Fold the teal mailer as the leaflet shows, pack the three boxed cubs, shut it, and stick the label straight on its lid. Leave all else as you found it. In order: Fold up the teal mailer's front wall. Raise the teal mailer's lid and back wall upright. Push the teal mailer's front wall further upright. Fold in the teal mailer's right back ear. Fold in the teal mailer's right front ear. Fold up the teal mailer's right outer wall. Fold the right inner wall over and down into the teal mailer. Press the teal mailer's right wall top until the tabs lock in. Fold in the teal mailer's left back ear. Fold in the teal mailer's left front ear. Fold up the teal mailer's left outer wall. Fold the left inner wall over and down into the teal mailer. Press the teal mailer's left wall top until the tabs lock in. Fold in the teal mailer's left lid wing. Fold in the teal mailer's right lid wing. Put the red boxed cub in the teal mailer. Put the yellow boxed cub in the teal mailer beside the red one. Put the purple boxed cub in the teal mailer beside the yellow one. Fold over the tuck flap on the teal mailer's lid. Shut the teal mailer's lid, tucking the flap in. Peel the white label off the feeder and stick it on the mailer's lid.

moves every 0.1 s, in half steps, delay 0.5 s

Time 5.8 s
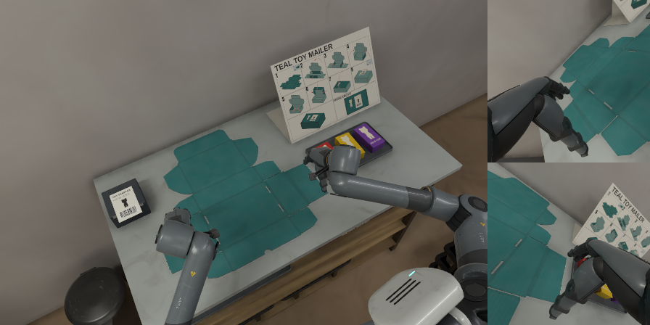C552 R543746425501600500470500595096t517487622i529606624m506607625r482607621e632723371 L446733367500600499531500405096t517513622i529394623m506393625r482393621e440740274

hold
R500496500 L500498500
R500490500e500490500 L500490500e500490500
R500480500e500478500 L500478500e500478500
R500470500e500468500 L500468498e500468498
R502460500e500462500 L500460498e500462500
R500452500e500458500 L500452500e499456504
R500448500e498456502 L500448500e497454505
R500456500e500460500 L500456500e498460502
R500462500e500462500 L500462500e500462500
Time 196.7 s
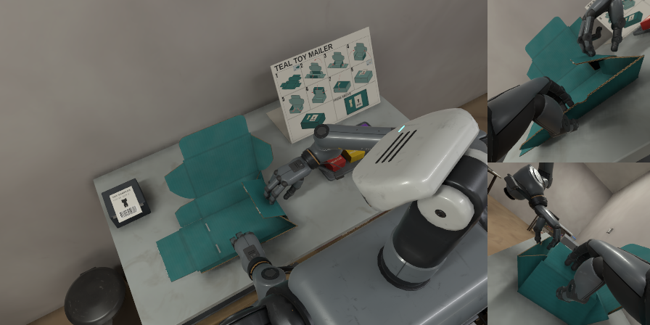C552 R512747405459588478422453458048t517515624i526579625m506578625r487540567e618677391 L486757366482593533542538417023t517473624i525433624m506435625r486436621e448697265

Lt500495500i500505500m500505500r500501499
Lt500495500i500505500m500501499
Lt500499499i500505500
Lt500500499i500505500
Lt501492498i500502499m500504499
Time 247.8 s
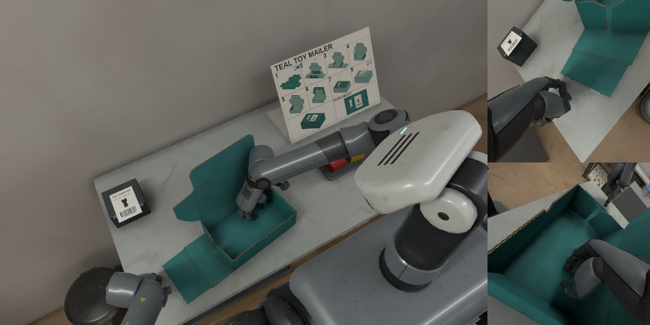C552 R495764404524595520426531441021t516527623i525564623m506565624r487540567e576669399 L420763330507594467522466408000t534418588i531375613m506460565r487463559e433666246

L516512507485500507500i501496497
L529508512480500513500i500496497
L527510512486500503500i500497498
L521516510498502490500i500499500
L518522508506504480500
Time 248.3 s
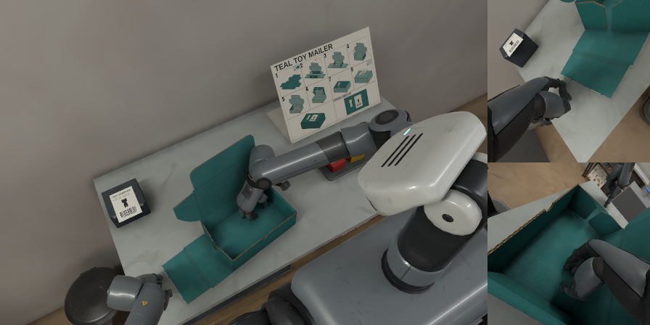C552 R495764404524595520426531441022t516527623i525565624m506566624r487540567e576669399 L420764330506595470522469407000t534418588i531373612m506460565r487463559e434667246

L518524506510506473500
L517524504512508471500
L517524504514510470500
L518520506512510473500
L518512508511510475500
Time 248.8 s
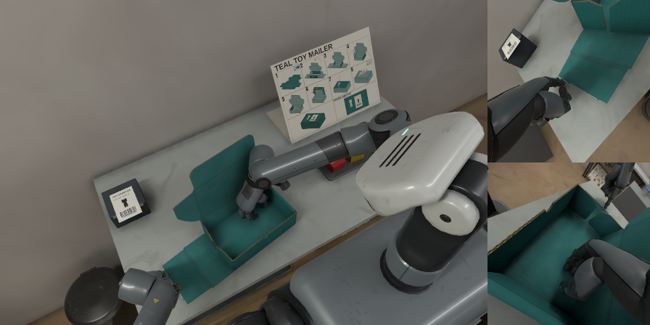C552 R495764404524595520426531441022t516527623i525564624m506566624r487540567e576669399 L423764332504595468526468409000t534418588i532371610m506460565r487463559e435670247

L521504510512512479500
L522498514513512483500
L520490514510510488500
Rm500501501 L518484514506508492500
R508530498i503536500 L511490512503508497500
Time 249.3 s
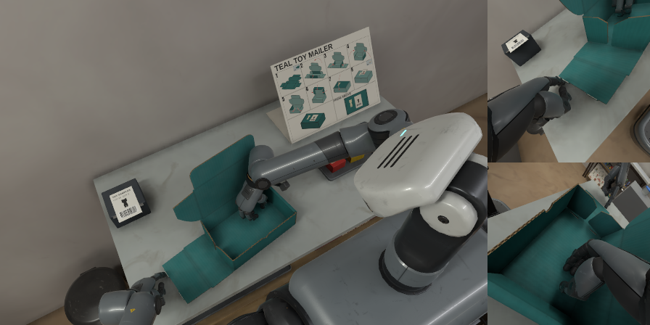C552 R495764404524595520426532441021t516527623i525563624m506565624r487540567e576669399 L423767331527595486521480404000t534418588i532370609m506460565r487463559e434666244

L501498504i500499499
R505530497m500499500
hold
R505530497 L501502504
Rm500500499 L513494505500498502500
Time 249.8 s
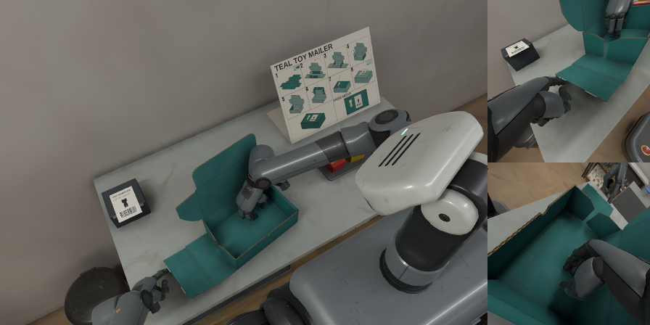C552 R495764404524595520426531441023t516527623i525565624m506567625r487540567e576669399 L427765333535594493517487402000t534418588i532370609m506460565r487463559e434665244

L526484506503496503500
L533476511502498508500i500500499
L530470516499498513500
L531468522496498517500
R505530497 L526470525494498518500
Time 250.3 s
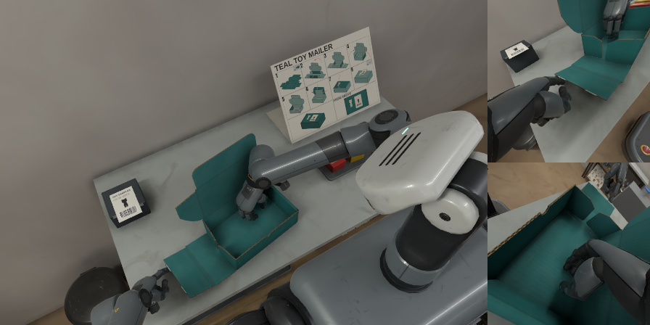C552 R495764404524595520426531441022t516527623i525565624m506566625r487540567e576669399 L427764333534594494517487402000t534418588i532369608m506460565r487463559e434664243

L515482519496500511500
R506530499 Le500500500
hold
L497504505500500500500i500500499
hold
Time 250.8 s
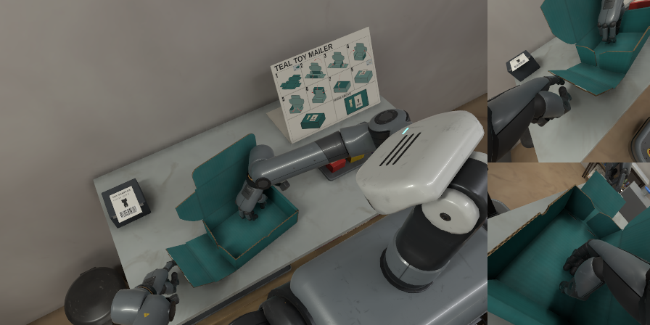C552 R495764403524595520426531441022t516527623i525565624m506566624r487540567e576670399 L436755336522597493521488403000t534418588i532369608m506460565r487463559e437663238

hold
hold
hold
hold
L497502505
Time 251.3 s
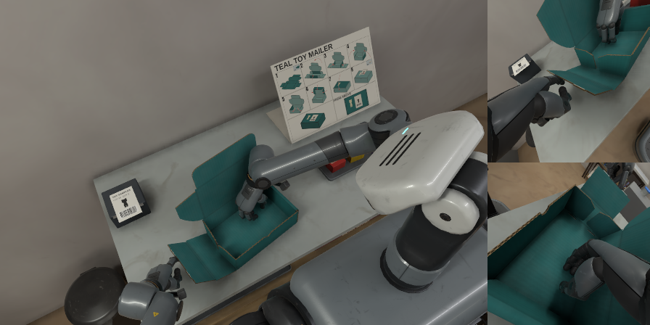C552 R495764404524595520426531440022t516527623i525565624m506566624r487540567e576669399 L437755337520598493522489403000t534418588i532370607m506460565r487463559e437664238

Li500500499
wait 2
L496512509507514503500
L495520515515526503500i500499499
L494524518519530504500
L494524518519532504500i500500499
L498522519517532504500
L498520519517530504500
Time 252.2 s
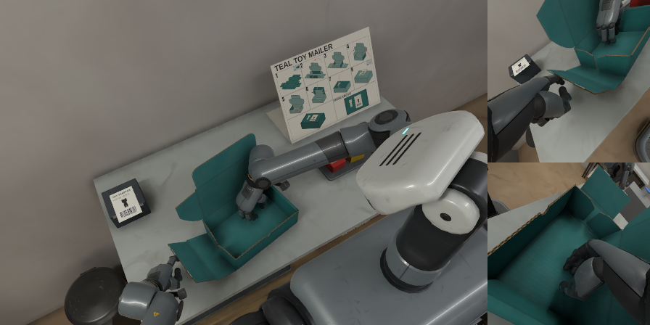C552 R495764404524595520426531441022t516527623i525565624m506566624r487540567e576669399 L437754337520598493521489403000t534418588i532371607m506460565r487463559e437664238

L502520520517528504500e483496535
Ri503535500 L507516521517526504500i500500499e506532507
L515512523515528503500e518550496
Rm500500501 L515506523513532503500e516546500
L516498527508534506500e507530511
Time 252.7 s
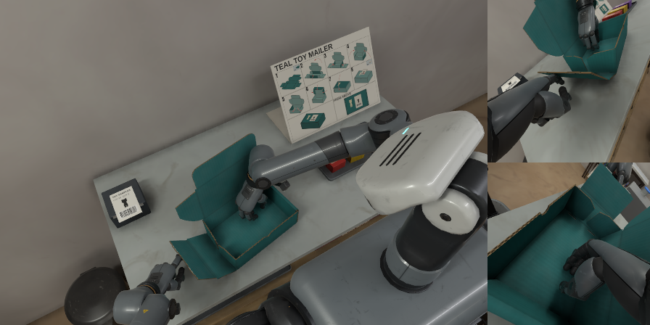C552 R495764404524595520426531441022t516527623i525565624m506566624r487540567e576669399 L436760341516599506491507401000t534418588i532370606m506460565r487463559e430658248

Ri503534501 L517492529502536510500i500499499
L515486531500536510500
Ri503534501m500501500 L513484532500534510500
Ri503533501 L510484535498534511500
L506484538498536509500
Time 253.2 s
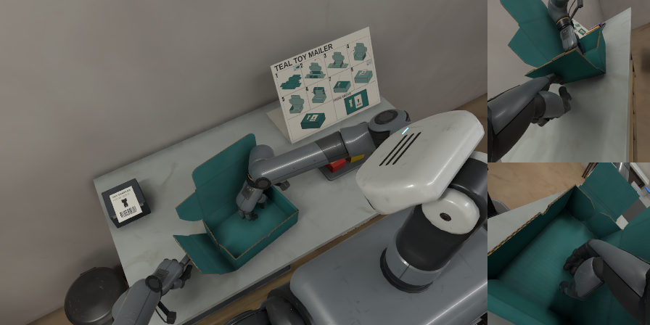C552 R495764404524595520426531441022t516527623i525565623m506566624r487540567e576669399 L439762346515597516468520408000t534418588i532371605m506460565r487463559e432666249

L502478534497530505500
Ri503532502 L500468527498522502500
Rm500502501 L498456519498514502500
L499448513500508500500
Ri503532502 L497462507500504498500
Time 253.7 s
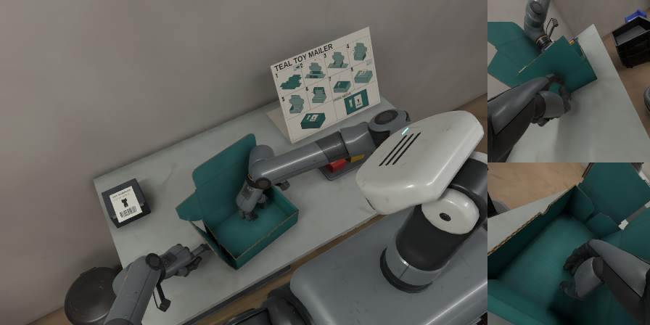C552 R495764404524595520426531441022t516527623i525565623m506565624r487540567e576670399 L444758355510599512435516426000t534418588i532372606m506460565r487463559e430671259

hold
hold
Ri503532501
Lt500500498
Lt500504506i500501502m500501503
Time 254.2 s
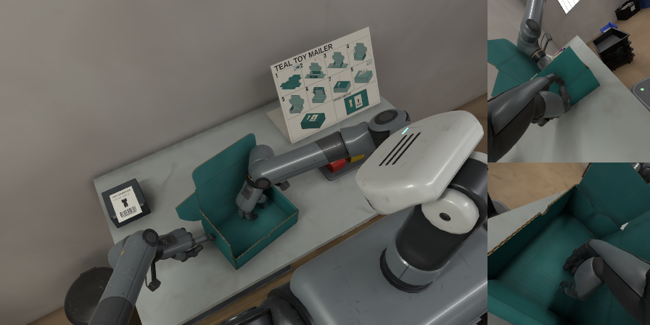C552 R495764403524595520426531441022t516527623i525565624m506566624r487540567e576670399 L444748359510599510424514437000t534418588i532372606m506460565r487463559e428668262

Ri503533501 Lt498520523i499506508m500502517r500500501
Lt492553538i498515515m500480548r500499504
Lt486576531i498517514m500450555r500498506
Lt486570514i498517510m500439540r500498506
Ri503534500 Lt490547499m500455514r500498504
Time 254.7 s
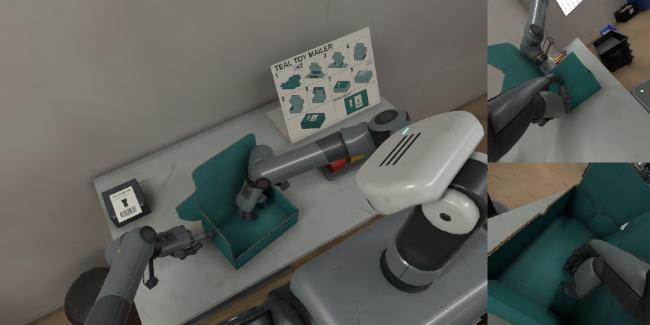C552 R495764403524595520426531441022t516527623i525564624m506566625r487540567e576670399 L444745359510599510423514438000t534418587i532371605m506460565r487463559e428667262

Lt495525495i499506503m500475501
Lm500486499
Ri503534501 Li500501500m500489499
Lm500492499
Lm500495499
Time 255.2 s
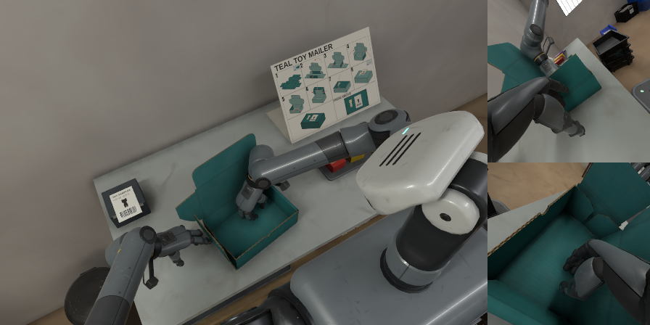C552 R495764403524595520426531441022t516527623i525564624m506566625r487540567e576670399 L444746359510599510423514437078t520495626i529391622m506411625r487461565e428667262

Ri503533502
L503500505t500495502i500503500m500507500
Ri503532502 L515496503503500495500t500490502i499508500m500514500e499494496
Ri503533501 L523496501506500492500t500489501i499509499m500513500e500494490
L522496499506500492500t500489500m500511500
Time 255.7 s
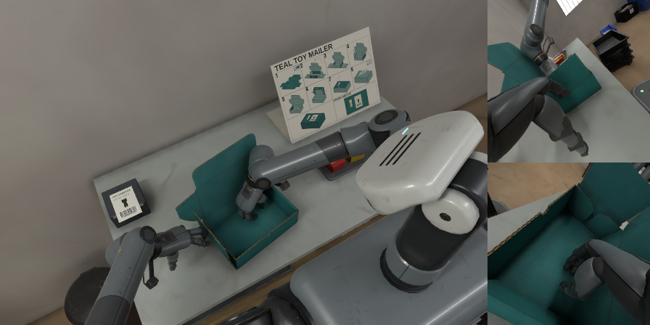C552 R495764403524595520426531440022t516527623i525565623m506566624r487540567e576670399 L444746359510599510423514437096t517513622i529398625m506391625r487460566e428667262

L525494501505500493500t499489500i499506499m500512500
L525494503505500493500t499488500i499510500m500512500
Ri503534500 L523494503506500490500t500487500i499512500m500512500
L522496505506500490500t500493500i500503500m500502500
L523500511508502490500t501483498i499507499m500506498r500500497
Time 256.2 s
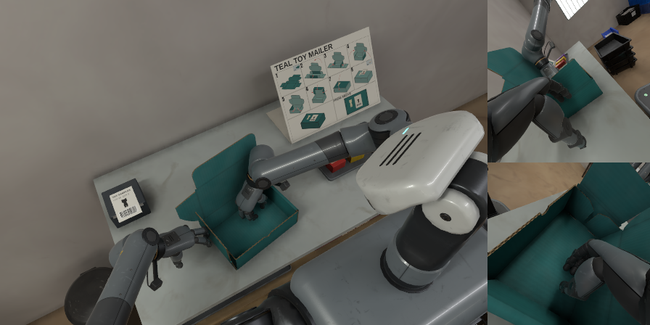C552 R495764403524595520426531441022t516527623i525565624m506567625r487540567e576670399 L449744359514598514424520438077t517501624i528409625m506406625r487460566e428666260

Rm500500501 L522504518508502488500t502474495i499513498m500511497
L521506520508500488500t502473494i499515498m500513497r500500497
L519510522510500488500t499510501i500497501m500497502r500500502
L517512523510500488500m500491503r500500503
Ri503533501 L517516521508500490500m500488503
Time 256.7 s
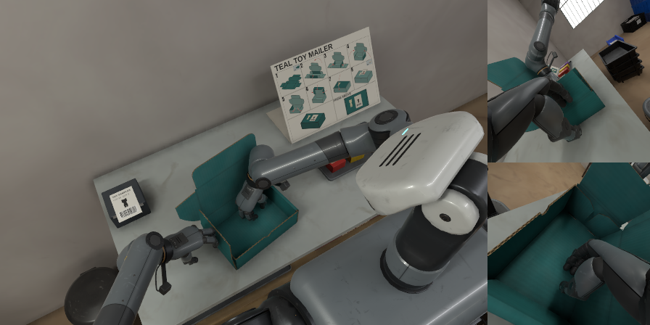C552 R495764403524595520426531441022t516527623i525565624m506566624r487540567e576670399 L456742359521596519426528439051t517487624i527419625m506419625r487460566e429667258

L517518521506500492500m500490502
Rm500502500 L517520521505500493500
R508528498 L517522521503500493500i500495500
Ri503532501 L517526519
L509522514i500497500
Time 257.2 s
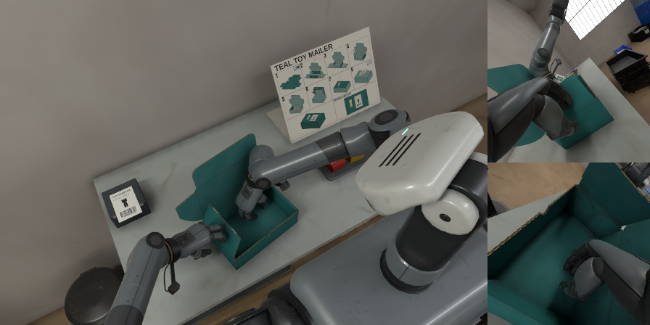C552 R495764403524595520426531440022t516527623i525565624m506565625r487540567e576670399 L463743364531591527429541443040t517481623i526425625m506424624r487460566e432675259

Li500500501
Ri503531502m500501501 L499506506i500501500m500499500
Ri503530502 Lm500501500
R505528497 L497504503
R510530498504498501500i503530502 L499510506495500505500i500501500m500502500
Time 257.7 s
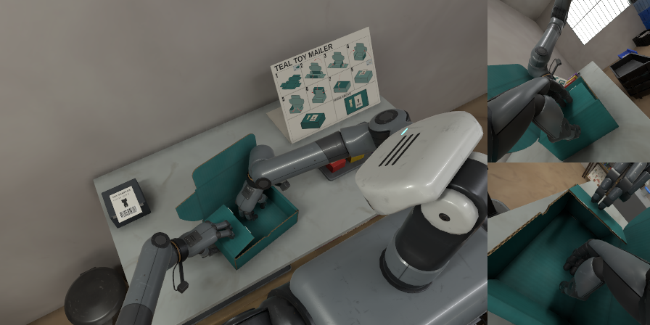C552 R495764404524595520426531441023t516527623i525566623m506566624r487540567e576670399 L468748368536588531431547445050t516485623i527420625m506418625r487460567e436682262

R516530498514494507500 L503518514487500515500e481476523
R522532499519492512500i503529502 L508522517479500525500m500503500e471466537
R527534502522490514500m500499500 L508522517476500530500
R527536502516492509500 L509520514474500530500m500502500
R524538505 L507520513474500528500m500502500
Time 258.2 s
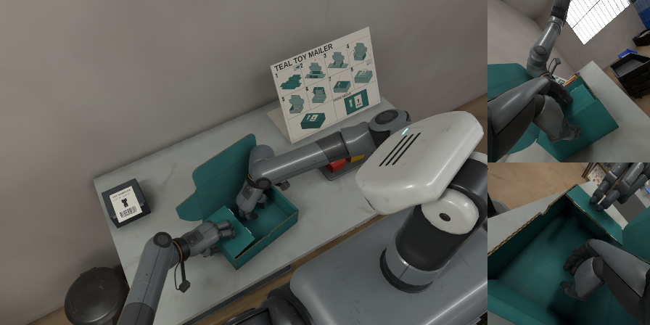C552 R495764403522595521426530440023t516527623i525565624m506566625r487540567e577669399 L468749368534589530431545444049t516485623i526421625m506418625r487460567e436682263

Ri502524501 L504518509481500523500
R519540504
Ri502523502 L497506505497500503500m500502500
Ri502522502
Ri502521502 Li500499500
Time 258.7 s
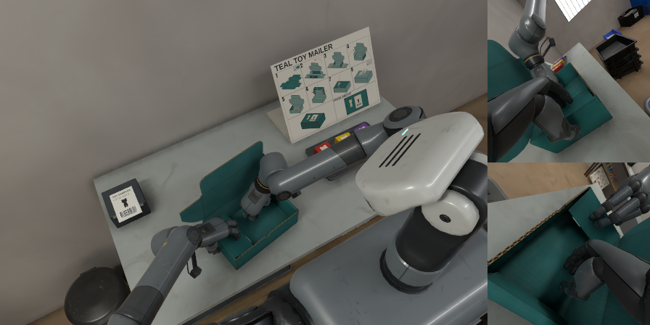C552 R496763403508593535426529440024t516527623i526569625m506566625r487540567e586669401 L470754370510599509423514438048t516485623i526422625m506421625r487460567e430675274

Ri502520502 L495510507500500508500t500495500i500505500m500501500
L493516516499500523500
Ri502519502 L494520518499500531500i500499500
L496522511497500533500t500496500i500498500
Ri502519502 L499524504497500533500i500503500m500503500
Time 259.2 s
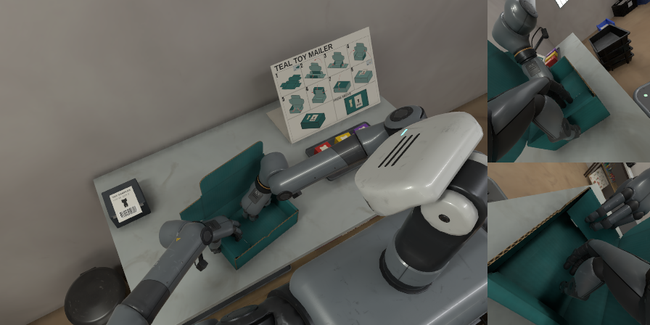C552 R496763403508593535426529440024t516527623i526569625m506566625r487540567e586669401 L470754371505600506422507438048t516485623i526422625m506421625r487460567e430675276

L498526502496502530500t501496499i499507499m500504499r500500499
Ri502518502 L497522503495502524500r500500498
L497518503492502518500t501496499i500505499m500503499r500500497
L495514503492500510500t500496500i500502500
Ri502517502 L494510501
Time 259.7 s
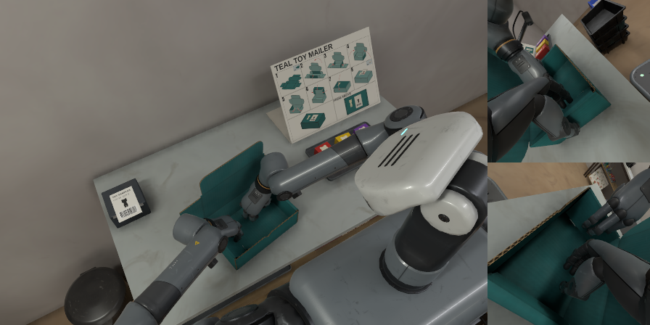C552 R496763403508593535426529440024t516527623i525568625m506566625r487540567e586669401 L469759372479598504423486438041t516480623i526422625m506423625r487460567e432678279

L494508499t500496500i500502500m500502500
L494506499500500500500r500499499
Ri501516503 L494504499502500498500i500503500
L491504498i500504500m500501500
L491502498502500498500
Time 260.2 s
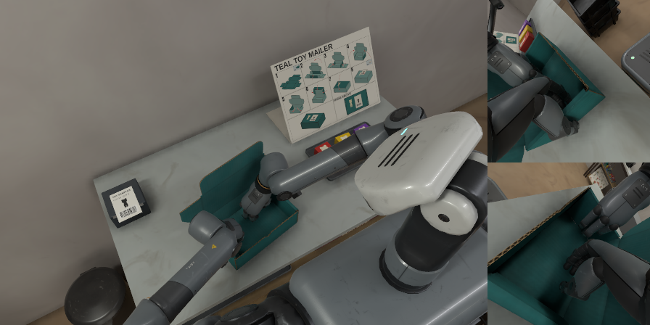C552 R496763403508594535426528440024t516527623i525568625m506566625r487540567e586669401 L468762372466594500425473439032t517476623i526428624m506427624r487460564e434681282

R522540505 L491502498503500495500
Ri502517501 L491502498503500495500
L492502500503500495500t500498500i500505500m500502500r500501500
Ri502516501 L492502500503500495500
L489500498503500495500i500505499m500502500
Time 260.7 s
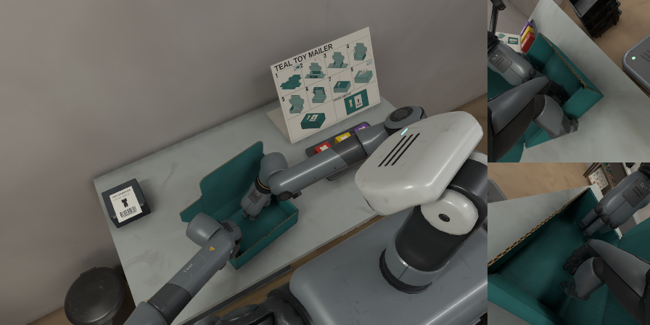C552 R496763403507594534426528440023t516527623i525567626m506566625r487540567e586669401 L467761371467594502425475439029t517473623i526427625m506428624r487459563e433681280

L489502498503498495500t500497500i499506499m500503500
Lt500496500i499507499
Ri501515502 Lt500494499m500503499
Ri501514502 Lt500492498i499507499m500504499r500501498
Lt501491498i499508499m500505499
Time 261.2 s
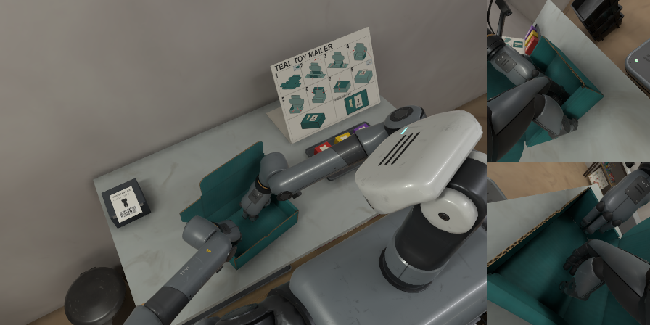C552 R496763403508594534425528440023t516527623i525567625m506566625r487540567e586669401 L467761371471596505423480439026t517472623i526429625m506430624r487458564e432680278

L489502498502498498500t501490498i499509498
L489500498505498495500t501489497m500506498r500501498
Ri501514502 L487500499505498493500t501488497i499511498m500507498r500500498
Lt501486496i499511498m500507498
Ri501513502
Lt502484495i499512497m500508497r500501498
hold
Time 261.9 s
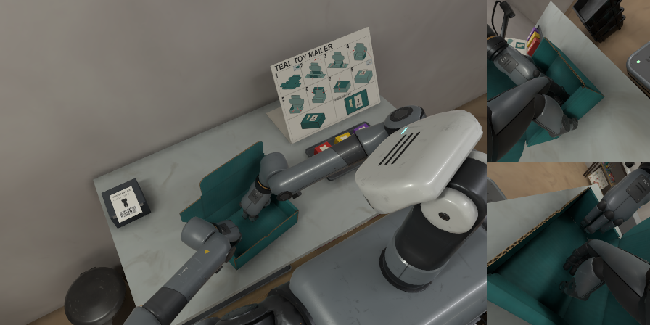C552 R496763403507594534425528440023t516527623i525567625m506566625r487540567e586669401 L467761371472596506423482438023t517471623i526430625m506432624r487458564e432679277

Lt502482495m500509497r500501498
Ri501513502 L490502500t502481494i499513496
hold
Lt502480493i499514496m500511496r500501498
Lt502479492i499514496
R522538507 L490500500502500498500t502478492i499515496r500500498
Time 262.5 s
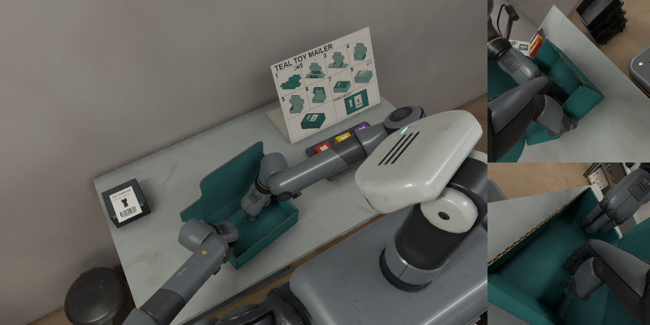C552 R496763403507594534426528440023t516527623i525567625m506566625r487540567e586669401 L467761371475596508423485438022t517470623i525431625m506433624r486456563e432679276

Ri501513502 L490498500505500495500t503477491m500512495
L490498500505498495500
Lt503476491i499516495m500512495
Lt503475490m500513495r500501499
Ri501512503
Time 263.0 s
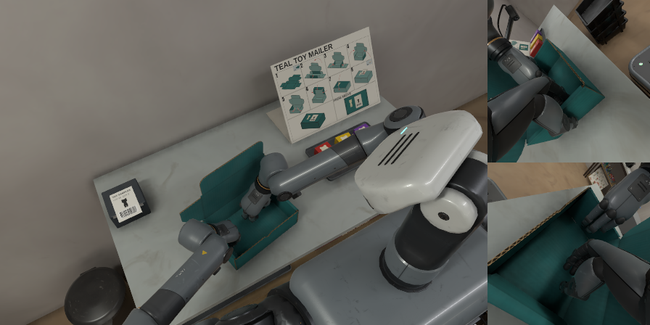C552 R496764403508594534426528440023t516527623i525567624m506566625r487540567e586669401 L467761371475597508423485438021t517470623i525432625m506433624r486455563e432679276

hold
hold
L490498500503498495500
L490496500505498493500
L490496500
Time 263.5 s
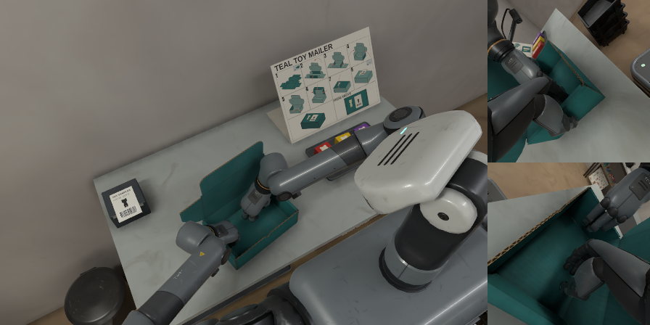C552 R496764403508594534426528439023t516527623i525567624m506566625r487540567e586669401 L467760370477597510422488438020t517469623i525432625m506434624r486454561e432678275

hold
hold
hold
hold
L490498500t501487496i499508498m500506498r500501500
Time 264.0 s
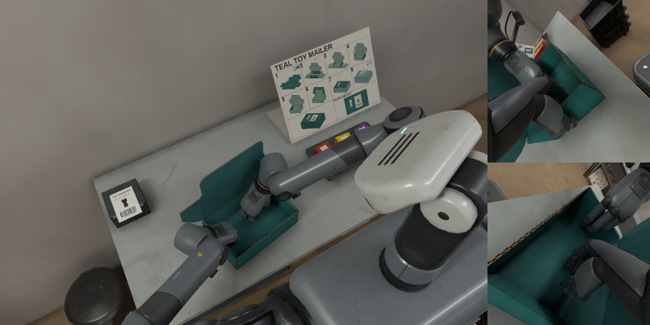C552 R496764403508594534426528439023t516527623i525566624m506566625r487540567e586669401 L467760370480597512422491438019t517469623i525433625m506435624r486453561e431678274

L490500500t500501500i500501500m500501500r500500501
L490502500i500499500m500499500r500500501
L492504500498498500500t500501500i500499500m500499500r500501500
Ri501512503 L493508504494498508500r500501499
L495512505489498513500r500501499
L499516506485498516500m500501499
L499520506482500518500i500503499
L497516505487500513500m500502499
Ri501514502 Lt499500500i500504499m500501500r501506505
Lt500495499i500504499m500502500r501506504
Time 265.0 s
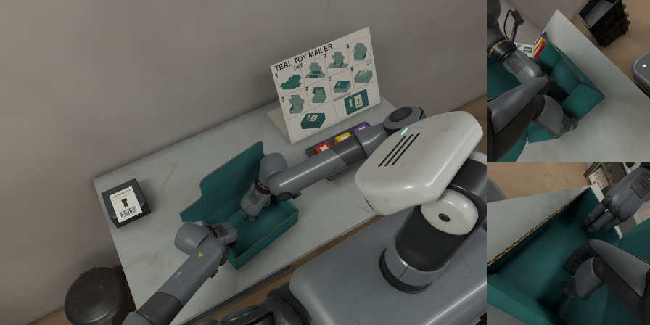C552 R496764403508594535426528440023t516527623i525566625m506566625r487540567e585669401 L466760370475597509423486438024t517471623i526430625m506432625r486453562e432679276

Lt500490497i499506499m500504499r500504501
Lt501484495i499509498m500507498r500500497
Lt502476492i499514497m500511496r500500497
L492510500t503473490i499516496m500513495r500500497
Ri501514502 Lr500500497
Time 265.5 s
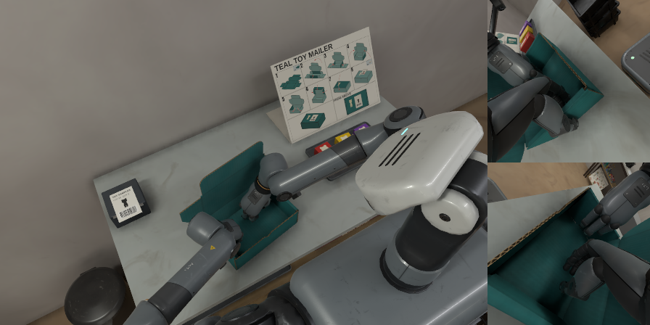C552 R496763403507594535426528439023t516527623i525565625m506566625r487540567e585669401 L467761371466594501425474439026t517473624i526430625m506431624r486455562e433681280

Lm500511496
L497506503500500500500i499511497r500499498
L497504503503500495500m500507498r500499498
L497502503505500493500
L497502503506498492500m500505498
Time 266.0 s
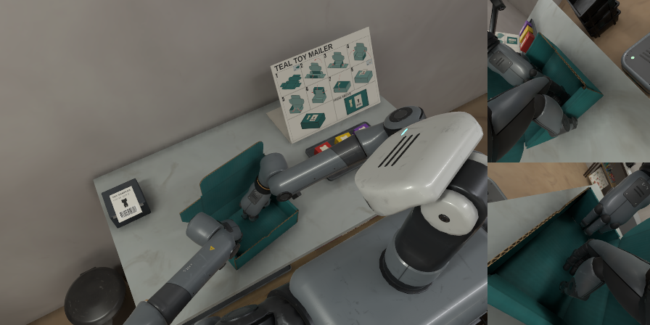C552 R496763403508594535426528440023t516527623i525566625m506566625r487540567e586669401 L467762371466594501425474439019t517469623i525433624m506433623r487459562e433681280

L497500503508498490500
L494498501508498490500i499507498r500501499
L494498501508498490500t504476491
L494498501508498490500m500503499r500501499
R522538507 Lt504476490
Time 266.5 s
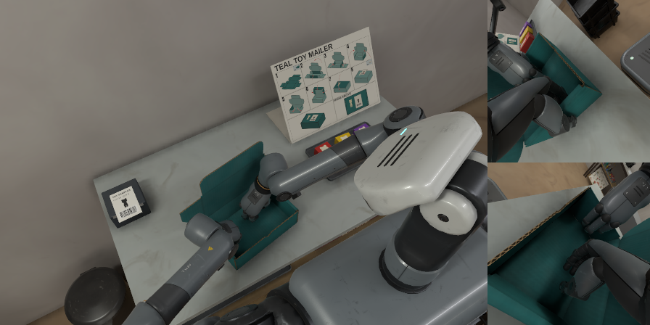C552 R496764403508594535426528440023t516527623i525566625m506566625r487540567e586669401 L466762370467594502424475440013t517467622i525437623m506438622r486455560e433680280

Lm500502499r500501499
L495500503
hold
L495500503
Lr500502499
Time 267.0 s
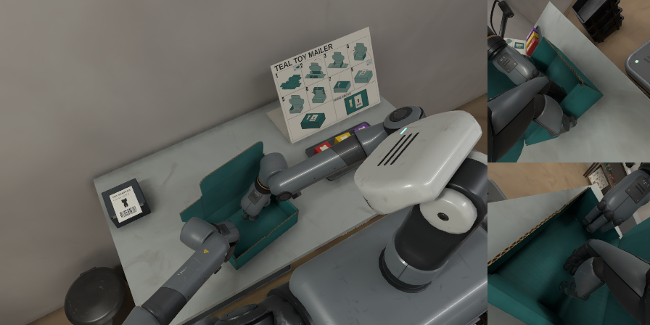C552 R496764403508594534426528439023t516527623i525566625m506566625r487540567e586669401 L466761370472596506423482439012t517467622i525439623m506440622r486453562e432679277

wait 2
R522536505 L494498501505496493500
R520536506 L492498500508496490500
R517536504 L492498500508498488500t503476490
R517534504 L492496500507498486500m500502500r500502499
R517534502 L492496500508496488500i500505498
R515532503 L490496500508496488500t503475489m500501500
R515532503i501515503e493504497
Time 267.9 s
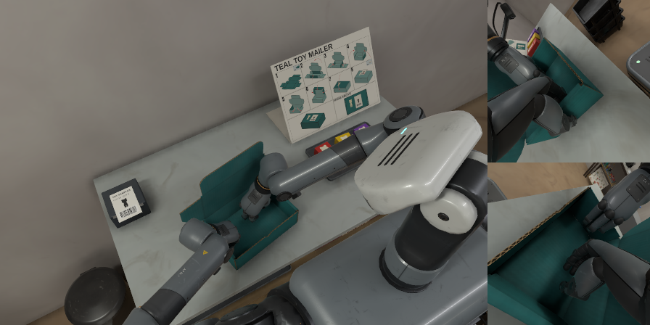C552 R496764403508594534426528440023t516527623i525566625m506566625r487540567e586669401 L466761370473596507423483439011t517467622i525439623m506440622r486452562e432679276

R513530501 Li500504499
R513530501503500493500
hold
Ri502517503
Ri502518503
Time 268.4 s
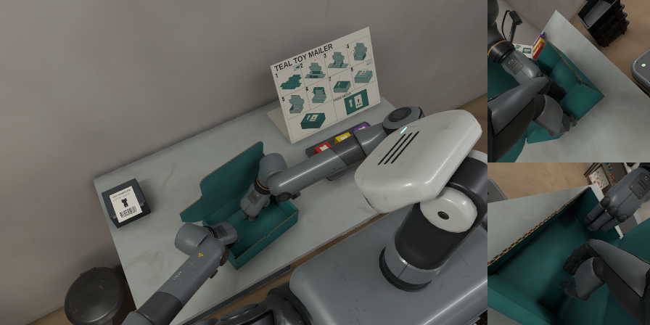C552 R495764403508593535426529440022t516527623i525565624m506566625r487540567e585669401 L466760370479597512421490439011t517468623i525440623m506440622r486451564e431677274

hold
Ri502519502
Lt503480493i500503499r500501499
Ri502520502 L492500500t501493498i500501500m500501500
R515530503 L492502500t500501500i500499500m500499500r500500501
L492506502501496496500t500501500i500499500r500501500
Ri502520502 L492508502498496500500t500502500i500498500m500498500
Ri502520502 L495510503492498508500i500498500m500497500r500501500
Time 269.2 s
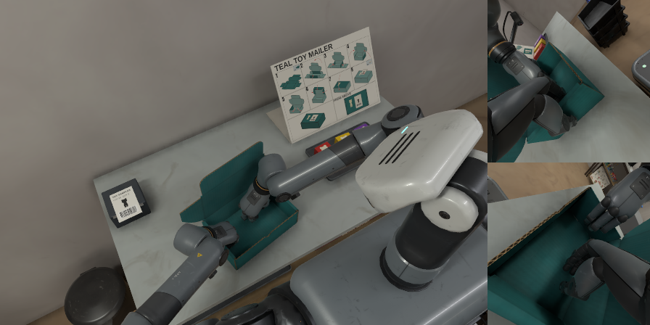C552 R495764403509593535426530440022t516527623i525564624m506566625r487540567e584668401 L466760370479597512421491439011t517467623i525440623m506440622r486451564e431677274

R515530503 L497512505487498513500t500502500
Ri502520503 L499514506483498516500t500501500
Ri502521503 L504512507484500518500
L501506506489500513500
Lm500501500
